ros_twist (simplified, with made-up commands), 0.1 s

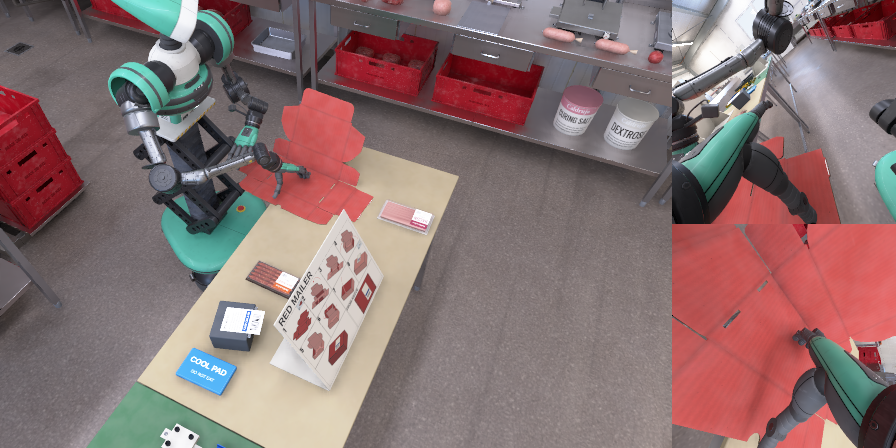R 532 -84 814, 29 -21 -93, 17 97 -16, 96, tips 15 -36 106, 21 130 107, 4 130 108, -13 131 104, -31 124 85. L 304 -53 843, 2 -28 -96, -11 95 -28, 96, tips 22 31 114, 27 -144 96, 4 -154 102, -18 -145 97, -38 -123 85. Base. Camera 1221 -1162 2119, -27 59 -77, 90 43 1

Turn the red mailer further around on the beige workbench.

right_twist: {linear: {x: 0.000, y: 0.000, z: 0.000}, angular: {x: 0.00, y: 0.00, z: 0.00}}
right_gripper: {position: 0.096}
right_thumb: {thumb_x: 0.000, thumb_y: 0.000, thumb_z: 0.000}
right_index: {index_x: 0.000, index_y: 0.000, index_z: 0.000}
right_middle: {middle_x: 0.000, middle_y: 0.000, middle_z: 0.000}
right_ring: {ring_x: 0.000, ring_y: 0.000, ring_z: 0.000}
right_little: {little_x: 0.000, little_y: 0.000, little_z: 0.000}
left_twist: {linear: {x: 0.038, y: -0.346, z: -0.014}, angular: {x: -0.07, y: -0.07, z: 0.10}}
left_gripper: {position: 0.096}
left_thumb: {thumb_x: 0.000, thumb_y: 0.000, thumb_z: 0.000}
left_index: {index_x: 0.000, index_y: 0.000, index_z: 0.000}
left_middle: {middle_x: 0.000, middle_y: 0.000, middle_z: 0.000}
left_ring: {ring_x: 0.000, ring_y: 0.000, ring_z: 0.000}
left_little: {little_x: 0.000, little_y: 0.000, little_z: 0.000}
cmd_vel: {linear: {x: 0.000, y: 0.000}, angular: {z: 0.00}}
